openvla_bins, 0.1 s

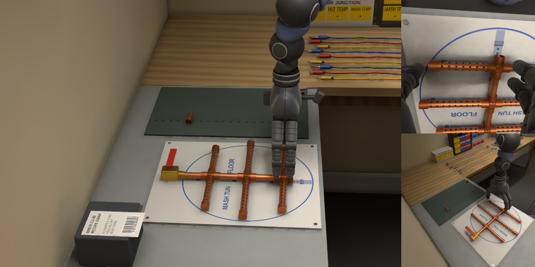R 197 43 1573, 4 89 45, -14 46 -88, 133, tips 0 -79 178, 15 77 179, -15 77 179. Base. Camera 913, -5 -85 -52

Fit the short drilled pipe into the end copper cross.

128 127 128 128 128 128 226 128 127 127 128 128 127 128 128 127 128 128 128
